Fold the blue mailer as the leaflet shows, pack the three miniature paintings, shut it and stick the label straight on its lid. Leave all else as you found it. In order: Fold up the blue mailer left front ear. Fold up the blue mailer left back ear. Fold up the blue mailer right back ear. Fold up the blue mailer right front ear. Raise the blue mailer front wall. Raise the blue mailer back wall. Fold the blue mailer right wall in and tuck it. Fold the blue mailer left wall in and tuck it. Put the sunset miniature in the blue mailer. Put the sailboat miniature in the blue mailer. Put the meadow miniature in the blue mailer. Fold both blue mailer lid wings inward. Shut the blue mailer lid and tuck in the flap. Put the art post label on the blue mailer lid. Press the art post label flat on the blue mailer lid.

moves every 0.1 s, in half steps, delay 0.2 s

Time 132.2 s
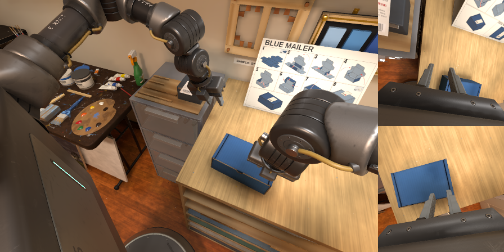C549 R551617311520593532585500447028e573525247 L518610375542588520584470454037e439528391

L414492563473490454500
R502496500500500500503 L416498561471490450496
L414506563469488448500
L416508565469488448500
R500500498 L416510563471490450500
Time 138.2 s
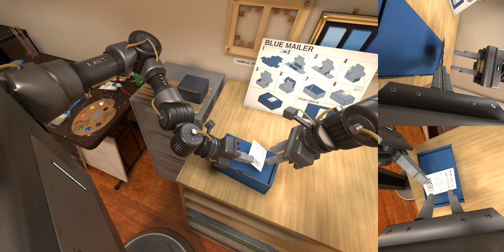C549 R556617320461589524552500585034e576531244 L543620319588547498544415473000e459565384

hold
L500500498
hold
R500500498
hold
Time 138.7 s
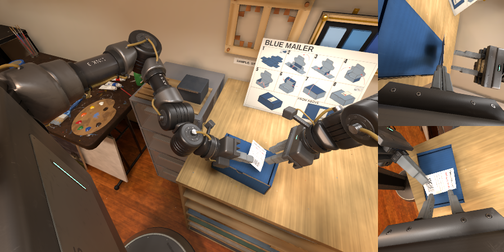C549 R556617321461589524552500585034e576531244 L542620319588547498544415473000e460565384

hold
hold
R485520509500498500500 L496512502
R473542516 L492524501
R471552516 L494526502
R481546513 L498518502
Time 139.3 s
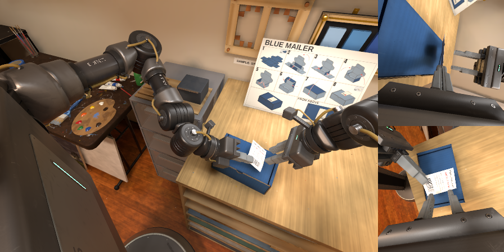C549 R555618321461589524552500585034e576532244 L542621319588547498544415473000e459566384

R490536505 L500510500
R498528500
R500520498
R500514500 L500498500500500500516
L500498500
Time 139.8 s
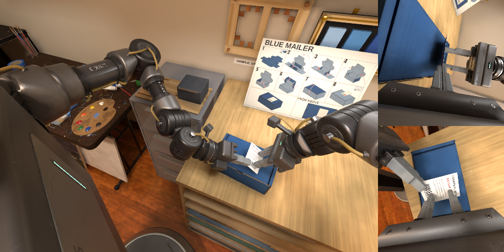C549 R551629323461589523552500586034e576539249 L541625319588547498545415473000e458571384

R498506500
hold
hold
hold
hold
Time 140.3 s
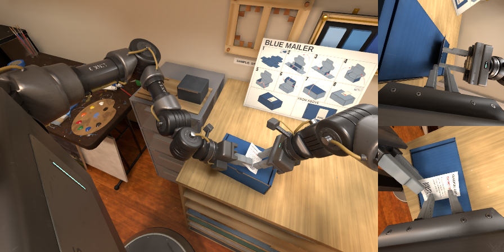C549 R551630323461589524552500586034e576540249 L542625319588547498545415473016e458571383

R500504500 L498500500
L498500500
L492496501
L482490501
L468482502
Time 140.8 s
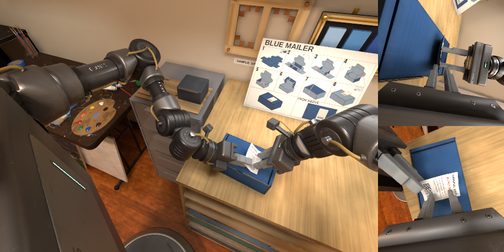C549 R551630323461589524552500586034e576540249 L541625319588547498545415473016e458571384

L454474503
L446460503
R500502500 L448450503
R500492500 L468462500
R498480500500500500516 L488484501
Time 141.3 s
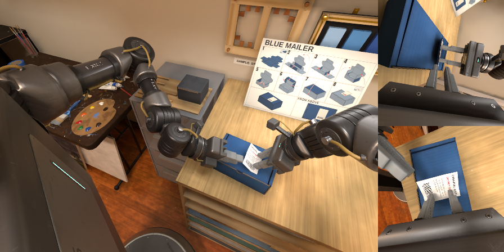C549 R551630323461589524552500586034e576540249 L532620320588547498545415473016e452570387

R490482505 L500498500
R483492509
R485508509
R494516504
R500522500
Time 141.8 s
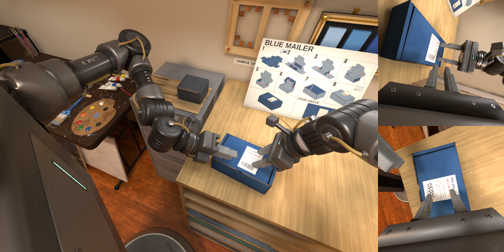C549 R549628324461589524552500586050e575539249 L528615320588547498545415473016e450566389

R502520500
hold
R500510500
R500496500
R500482500496500502460
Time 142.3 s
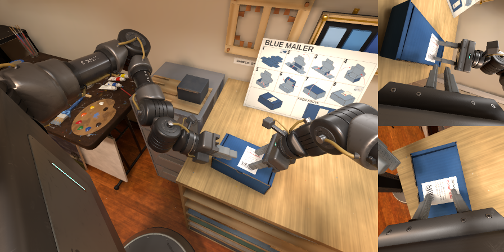C549 R549630325462589525552499586050e575541250 L528614319588547498544415473016e450566389

R500480500498500502460
R500488498500500500460
R498496498500500500460
R500498500500500500467
hold
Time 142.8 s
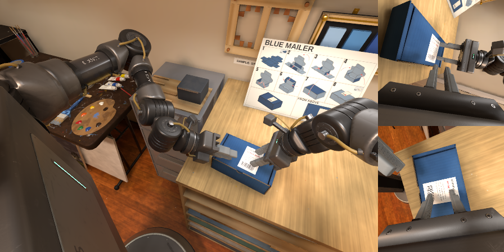C549 R549628325461589524552500586033e575539250 L528615320588547498545415473016e450566389

hold
hold
hold
hold
R500502500
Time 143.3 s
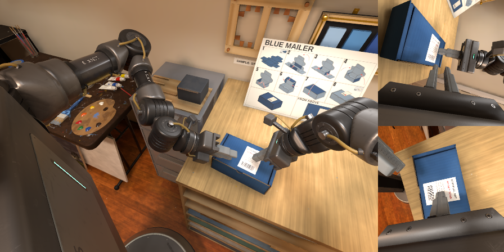C549 R549628325461589523552500586000e575539250 L528615320588547498545415473016e450566389

R500510500
R500518500
R500520500
R500518500
R500512498
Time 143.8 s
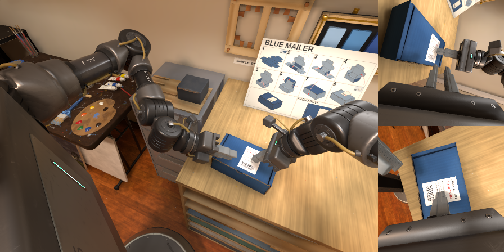C549 R549630325461589523552500586000e575540250 L528615320588547498545415473016e450566389

R500508498
R500496498
R500482498
R500480500
hold
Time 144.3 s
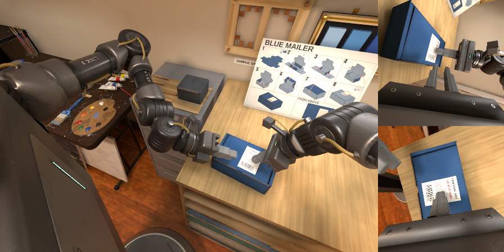C549 R549630325461589524552500586000e575541250 L528615320588547498545415473016e450566389

R498496500
hold
hold
hold
R520462477500500500529 L495470516500502500524
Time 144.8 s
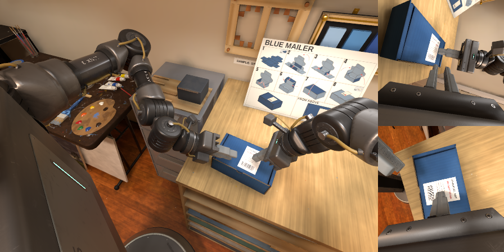C549 R549628325461589523552500586000e575539250 L528615320588547498545415473016e450566389

R539428456500500500540 L492440534500502500540
R550408445500500500540 L489426541500500500540
R546416445500500500540 L490436535500498502540e486358495
R537428458500500500540 L492448532500498502538e476402496
R528446470500500500540 L492460528e476438498
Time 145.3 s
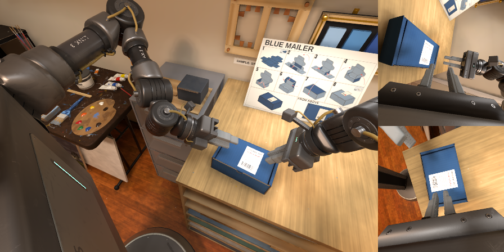C549 R556615317461589524552500585021e577531241 L527604326589546497544414473039e450545390

R515470485498500500528 L495478518e484468499
R508488495 Le494484500
hold
hold
hold
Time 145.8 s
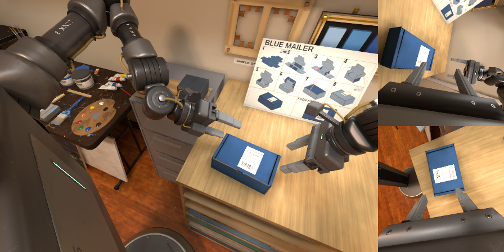C549 R561605312462589523552500585070e578523233 L525597330588547498545415473070e445531389

R498500500
hold
hold
hold
hold
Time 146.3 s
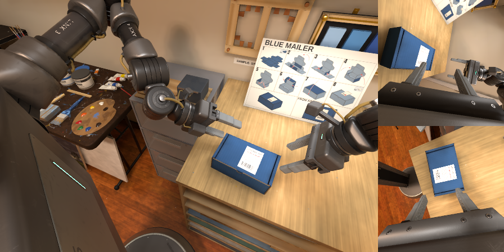C549 R561605312462589523552500585070e578523234 L526597330588547498545415473070e446531389

hold
hold
hold
hold
hold
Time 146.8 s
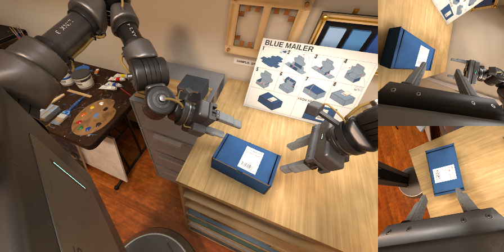C549 R561605312462589523552500585070e578523234 L526597330588547498545415473070e446531389

hold
hold
hold
hold
hold
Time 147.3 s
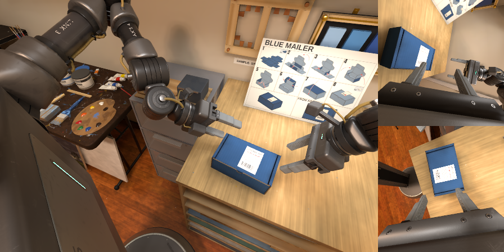C549 R561605312462589523552500585070e578523234 L526597330588547498545415473070e446531389

done
